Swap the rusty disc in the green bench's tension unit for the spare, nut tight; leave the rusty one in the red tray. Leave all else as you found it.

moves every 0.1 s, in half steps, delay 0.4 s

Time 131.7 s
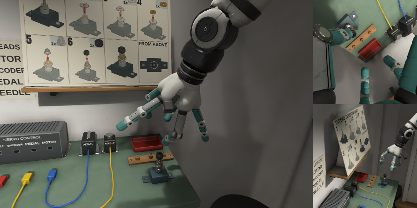C518 R506547356467591526479466592079t500453646i613463629m528538647r472538646l388463629e584419293

hold
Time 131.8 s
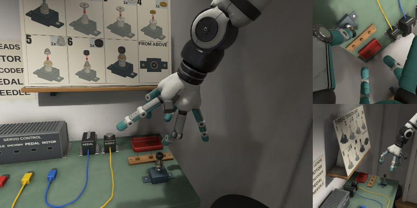C518 R506547356467591526479466592079t500453646i613463629m528538647r472538646l388463629e584419293

done
